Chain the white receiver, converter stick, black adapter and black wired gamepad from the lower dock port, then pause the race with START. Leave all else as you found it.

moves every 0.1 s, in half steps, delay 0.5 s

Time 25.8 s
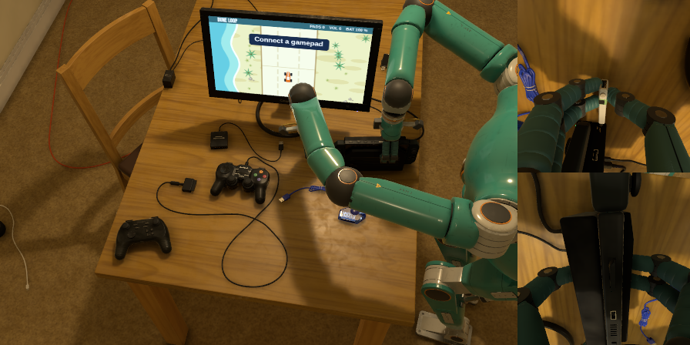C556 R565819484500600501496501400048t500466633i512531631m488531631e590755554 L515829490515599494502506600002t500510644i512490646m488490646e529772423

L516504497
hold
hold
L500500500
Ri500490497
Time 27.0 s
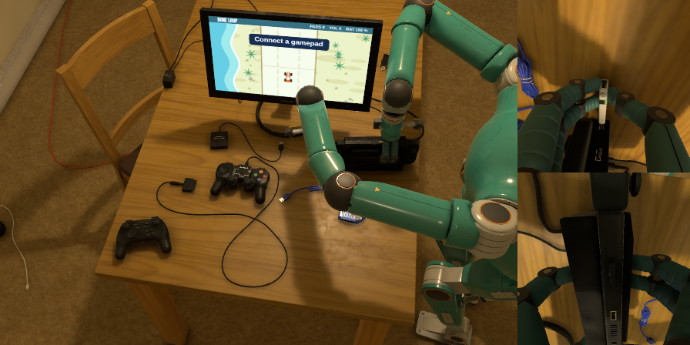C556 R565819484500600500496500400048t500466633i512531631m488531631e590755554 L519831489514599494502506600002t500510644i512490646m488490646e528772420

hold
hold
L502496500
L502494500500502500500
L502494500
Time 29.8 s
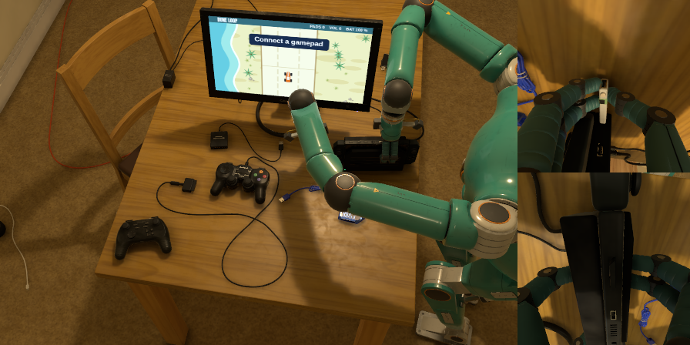C556 R565819484500600500496500400048t500466633i512531631m488531631e590755554 L522832488528596493504506600002t500510644i512490646m488491646e528775422

hold
hold
R492502502 L514500503
R494502502 L508500502
R496502502 L502500502
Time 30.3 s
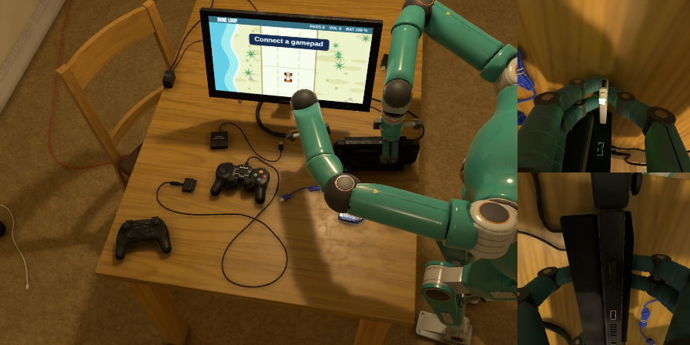C556 R565820484500600500496500400048t500466633i512531631m488531630e590755554 L523832488527596494504506600002t500510644i512490646m488491646e528775421

R498502500 L498500502
L496500500
L494500500
L496500500
L498500500
hold
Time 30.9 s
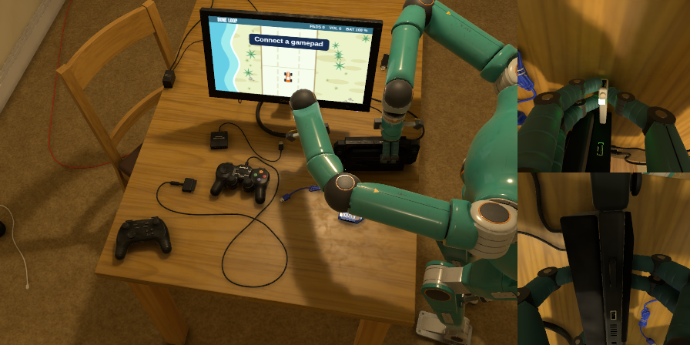C556 R566819484500600500496500400048t500466633i512531631m488531631e590755554 L523832488528596493504506600002t500510644i512490646m488491646e528776422

hold
Rt500507498i500495499m500495499 Lt500485493i500512495m500512495
Rt500500499i500499500m500499500 Lt500499500i500501500m500501500
Rt500498502i500501500m500501500 Lt500501500i500499500m500499500
Rt500498504i500503503m500503503 L500500500t500502500i500498500m500498500
Rt500496506i500504505m500504505 Lt500503499i500497499m500497499
R500502502t500494508i500509512m500509512 Lt500505500i500494500m500494500
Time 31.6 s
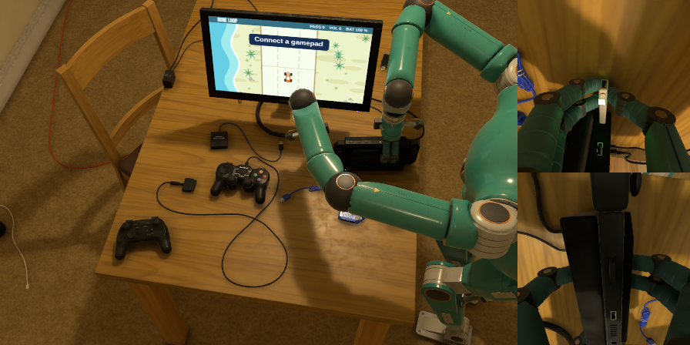C556 R566819484500600500496500400048t500466633i512531631m488531631e590755554 L523832489528596493505506600002t500510644i512490646m488490646e528776422

Rt500495508i500508512m500508512 Lt500506500i500495500
Rt500497505 Lt500504501m500496500
Rt500500501
Li500499500
hold
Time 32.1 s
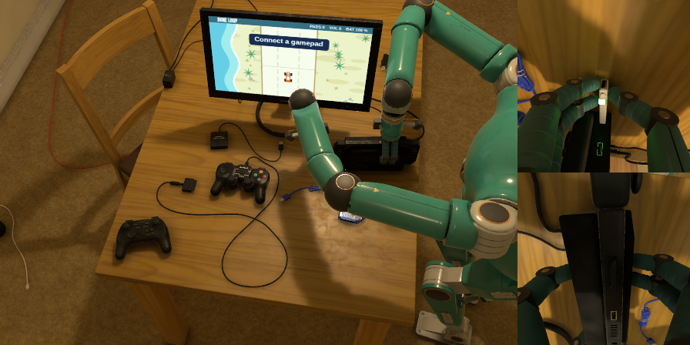C556 R565820484500600500496500400058t500461638i512536635m488536635e590756554 L523832489528596493505506600010t500514644i512487646m488487646e528776422

hold
Rt500499500
hold
hold
hold
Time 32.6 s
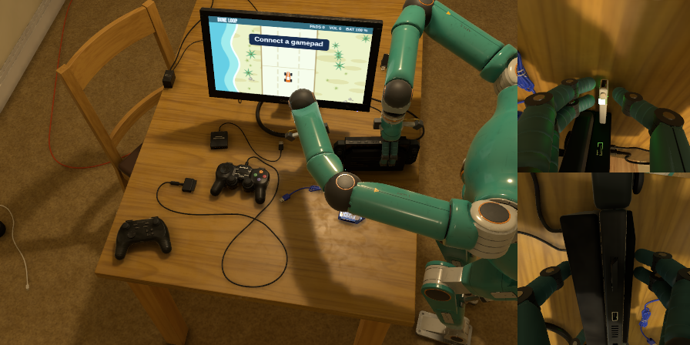C556 R565820484500600500496500400069t500457644i512543645m488543645e590756554 L523832489528596493505506600019t500519645i512482646m488482646e528776422

R500478500 L496492500
R500454500 L494480500
R502434504500498500500 L492470500
R507426512500494500500t500503496i500496494m500496494 L492466500
R520440541500484500500t500508491i500488485m500488485 L490462496e500474500
R535462572500474498500t500511486e566486555 L488460489502498502500t500502500i500498500m500498500e497472488
R540478586500470498500t500510490i500490492m500490492 L491464474506496502500e488478457
